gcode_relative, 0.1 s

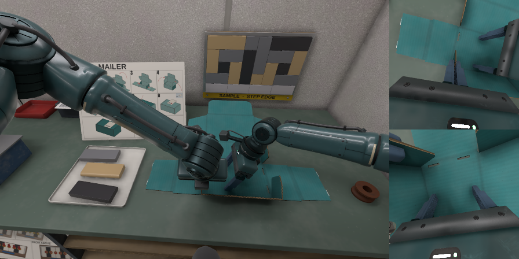R 493 -82 888, 1 39 -92, 100 -1 0, 83. L 436 1 950, 45 -1 -89, -1 -100 0, 3. Base. Camera 113 5 1383, 78 4 -63, 5 -100 0

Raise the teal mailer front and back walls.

T1 G91 G1 X0.0 Y0.0 Z0.0 A0.0 B0.0 C0.0 S83.4
T2 G91 G1 X9.1 Y0.2 Z-3.1 A0.0 B0.4 C-0.1 S4.4
